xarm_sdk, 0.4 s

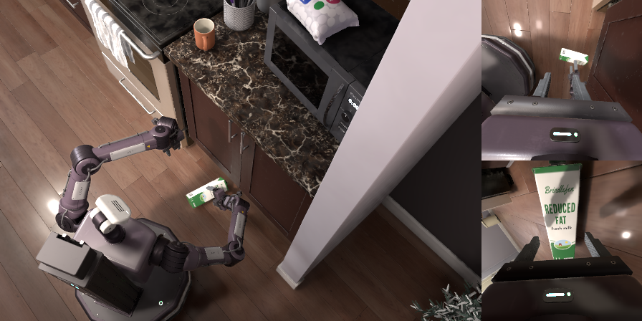R 539 -170 88, 25 69 -68, -43 -55 -72, 91. L 509 -14 562, 0 0 -100, 88 -47 0, 42. Camera -225 -568 2241, 42 14 -90, 36 -93 3
right.set_servo_cartesian([538.7, -170.0, 88.4, -133.2, 9.5, -28.3])
right.set_gripper_position(703)
left.set_servo_cartesian([508.8, -14.0, 561.7, -180.0, 0.0, 62.0])
left.set_gripper_position(328)

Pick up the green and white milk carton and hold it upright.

right.set_servo_cartesian([538.7, -169.6, 87.7, -133.1, 9.5, -28.3])
right.set_gripper_position(668)
left.set_servo_cartesian([508.8, -14.1, 561.6, -179.9, -0.1, 62.0])
